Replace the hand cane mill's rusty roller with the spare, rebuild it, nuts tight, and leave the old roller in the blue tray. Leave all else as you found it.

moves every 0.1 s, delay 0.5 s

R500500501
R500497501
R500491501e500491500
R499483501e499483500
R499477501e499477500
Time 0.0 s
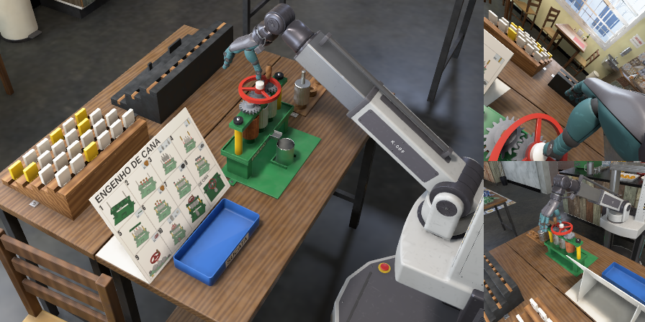C544 R500751604500600500413500550093t515490622i521603619m504605623r487605619l472601598e544713582

R500474500e500475500
R500477500e500478500
R500483501e500483500
R500487501e500486500
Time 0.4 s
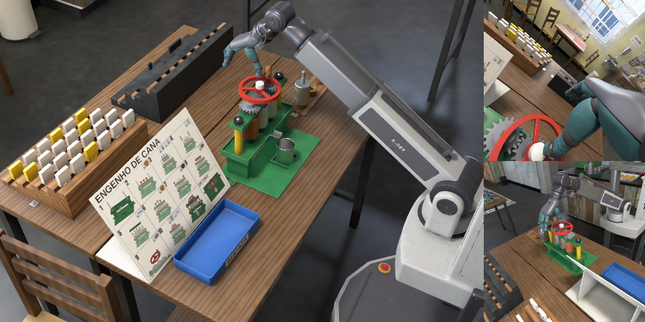C544 R500746604500600500413500550093t515490622i521603619m504605623r487605619l472601598e544709582

R500490501e501488500
hold
hold
hold
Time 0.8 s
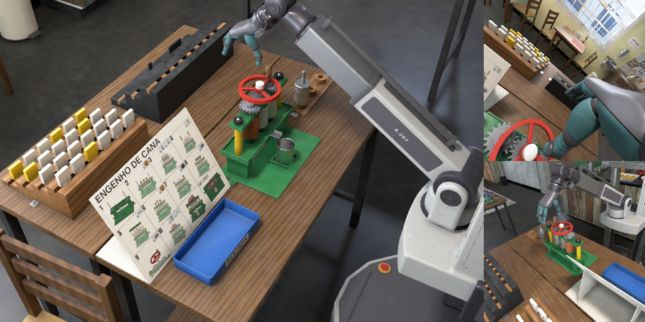C544 R500736604500600500413500550093t515490622i521603619m504605623r487605619l472601598e544699582

hold
hold
hold
hold
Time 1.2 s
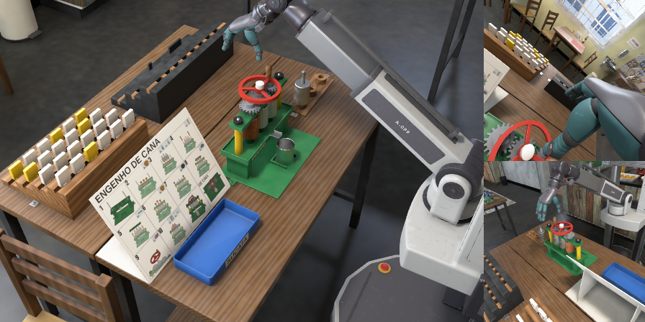C544 R500734604500600500413500550093t515490622i521603619m504605623r487605619l472601598e544697582

Re500499499
Re500499500
hold
R500501501e500500500
Re501499500
Re500499500
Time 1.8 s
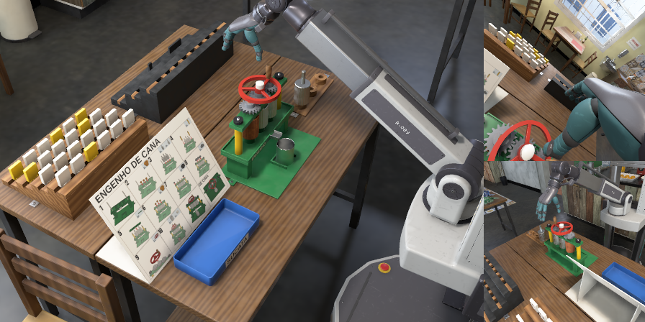C544 R500734604500600500413500550093t515490622i521603619m504605623r487605619l472601598e544696582

Re500499499
Re500499500
Re501498500
Re501498500
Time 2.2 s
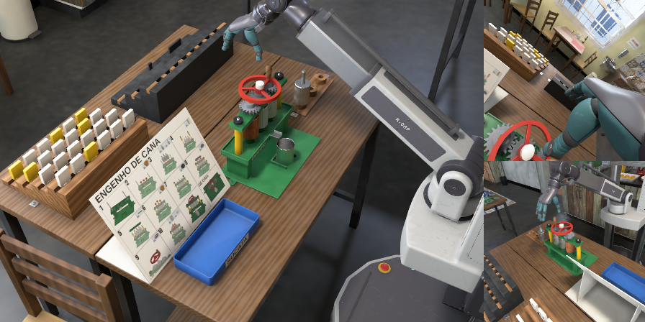C544 R500734604500600500413500550093t515490622i521603619m504605623r487605619l472601598e545696582

Re500498499
Re501497499
Re500498499
Re501497499
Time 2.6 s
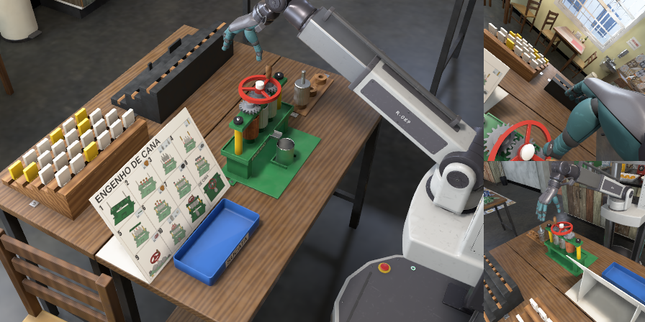C544 R500734604500600500413500549093t515490622i521603619m504605623r487605619l472601598e545695582

Re500498499
Re501497499
Re501497499
Re501497499
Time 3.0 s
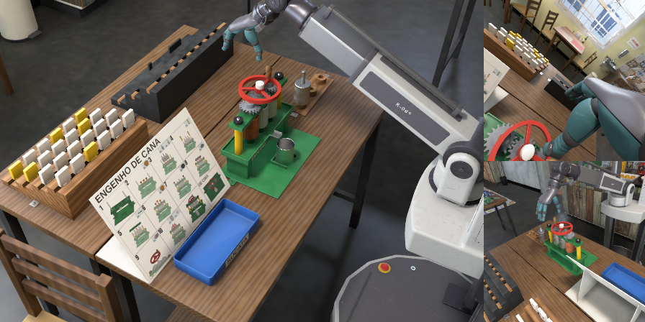C544 R500734604500600500413500550093t515490622i521603619m504605623r487605619l472601598e545694581

Re501497499
Re501497499
Re501497500
Re500496499
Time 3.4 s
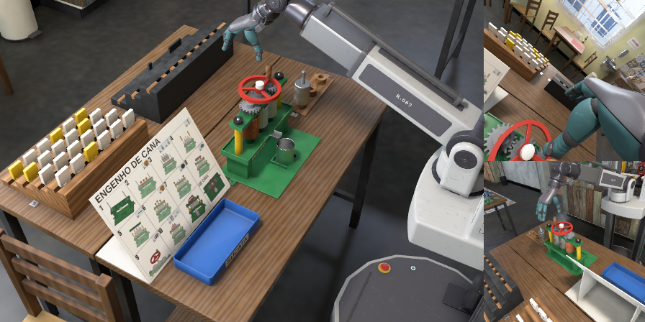C544 R500734604500600500413500549093t515490622i521603619m504605623r487605619l472601598e546693581

Re501497499
Re501497499
Re501498500
R500499501
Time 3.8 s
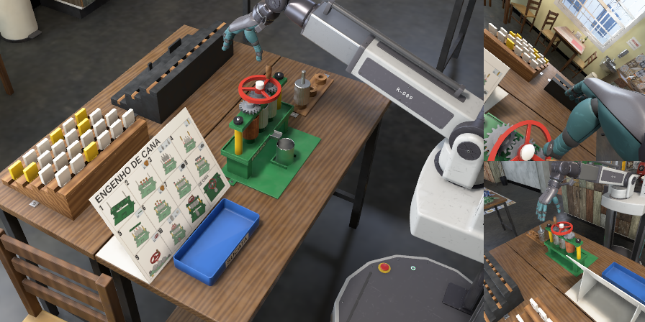C544 R500734604500600500413500549093t515490622i521603619m504605623r487605619l472601598e546692581

R500499501
Re500498499
hold
hold
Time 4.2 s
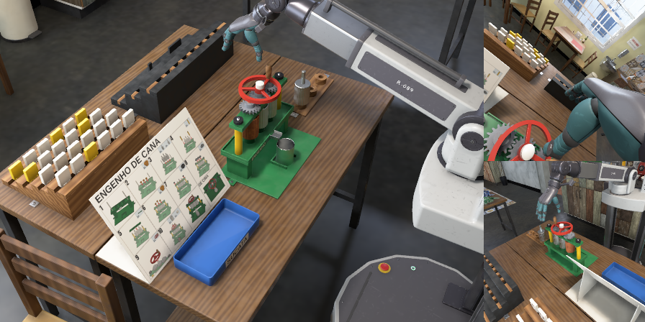C544 R500734604500600500413500549093t515490622i521603619m504605623r487605619l472601598e546691581

hold
hold
B496500500
B485500500
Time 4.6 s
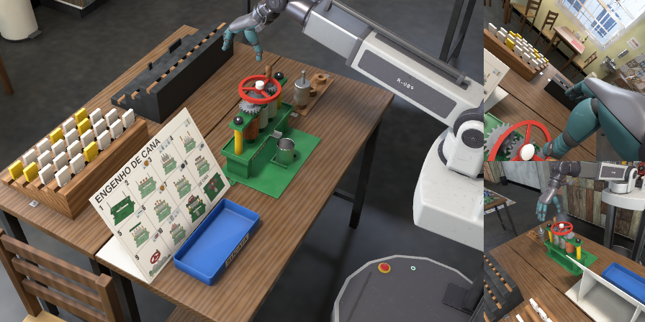C544 R500734604500600500413500550093t515490622i521603619m504605623r487605619l472601598e546690581

B471500500
B458500500
B449500500
B445500500
B446500501
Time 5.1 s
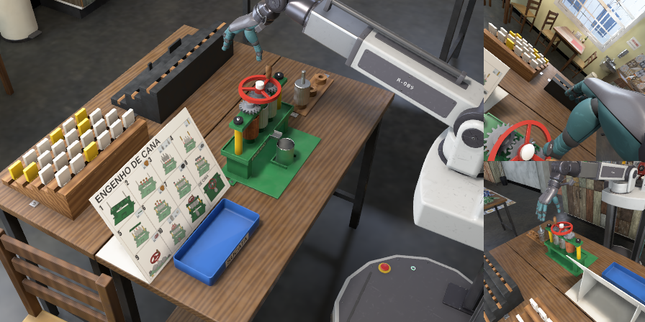C544 R501734603500600500413500550093t515490622i521603619m504605623r487605619l472601598e549690579

B452500501
B462500500
B476500500
hold
